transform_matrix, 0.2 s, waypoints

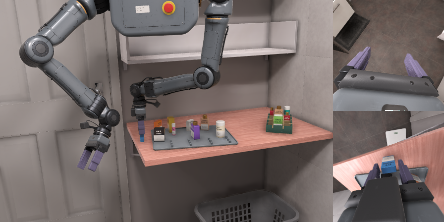R 210 124 57, 0 0 -100, 98 20 0, 53. L -204 271 53, -59 33 -74, 70 67 -26, 94. Base. Camera -1241 -125 536, 96 8 -25, 7 -100 -4
right matrix: -0.200 0.980 -0.001 0.210 0.980 0.200 0.001 0.124 0.002 -0.001 -1.000 0.057; gripper: 0.053
left matrix: -0.408 0.698 -0.588 -0.204 0.665 0.668 0.332 0.271 0.625 -0.256 -0.737 0.053; gripper: 0.094
base: 0.000 0.000 0.000

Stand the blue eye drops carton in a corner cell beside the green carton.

right matrix: -0.204 0.979 -0.001 0.210 0.979 0.204 0.001 0.124 0.002 -0.001 -1.000 0.057; gripper: 0.050
